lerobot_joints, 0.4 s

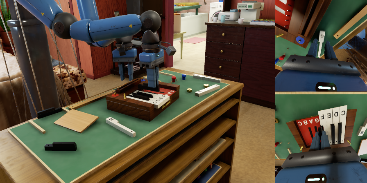R joints -22 41 58 -1 -96 -159, 630 0 105, 4 0 -100, 1 -100 0, 9. L joints -22 8 104 0 -110 133, 455 64 81, 3 -2 -100, -93 -36 -2, 27. Torso joints 667. Base. Camera 1075 -719 423, -54 75 -38, 82 57 -5
{"right_j1.pos": -21.7, "right_j2.pos": 40.5, "right_j3.pos": 57.6, "right_j4.pos": -0.7, "right_j5.pos": -96.2, "right_j6.pos": -159.2, "right_grip.pos": 10, "left_j1.pos": -22.0, "left_j2.pos": 8.2, "left_j3.pos": 104.1, "left_j4.pos": 0.1, "left_j5.pos": -110.2, "left_j6.pos": 133.3, "left_grip.pos": 29, "t1.pos": 667.3, "forward.pos": 0.0, "left.pos": 0.0, "turn_left.pos": 0.0}

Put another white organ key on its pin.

{"right_j1.pos": -21.6, "right_j2.pos": 40.5, "right_j3.pos": 57.5, "right_j4.pos": -0.7, "right_j5.pos": -96.0, "right_j6.pos": -159.1, "right_grip.pos": 0, "left_j1.pos": -21.8, "left_j2.pos": 8.2, "left_j3.pos": 100.4, "left_j4.pos": 0.4, "left_j5.pos": -108.1, "left_j6.pos": 135.5, "left_grip.pos": 29, "t1.pos": 667.4, "forward.pos": 0.0, "left.pos": 0.1, "turn_left.pos": 0.0}
